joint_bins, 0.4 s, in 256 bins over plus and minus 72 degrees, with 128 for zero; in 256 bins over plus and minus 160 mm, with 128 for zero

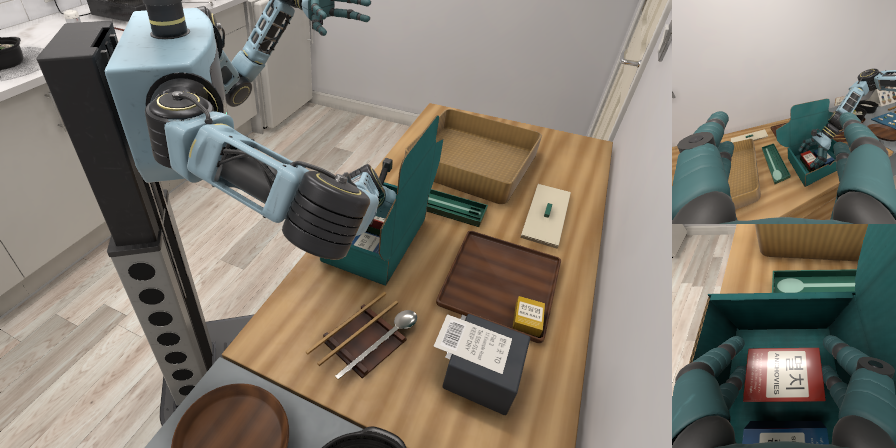R joints 85 53 -118 119 -142 26 -45, 461 -76 55, 43 53 -73, 78 -63 0, 82, tips 19 -49 131, 19 49 131, -19 48 131, -19 -48 131. L joints 8 36 31 127 -69 77 -123, 419 228 405, 46 -88 -7, -89 -46 -4, 112, tips 19 66 131, 19 -66 131, -19 -66 131, -19 66 131. Torso joints 752. Base. Camera 183 -888 730, 14 75 -65, 98 -19 0

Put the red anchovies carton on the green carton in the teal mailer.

128 129 128 129 128 128 128 222 128 128 128 128 128 128 128 134 128 128 122 128 128 128 128 128 128 128 128 255 128 128 128 128 128 128 128 128 128 128 128 128 128 128 128 128
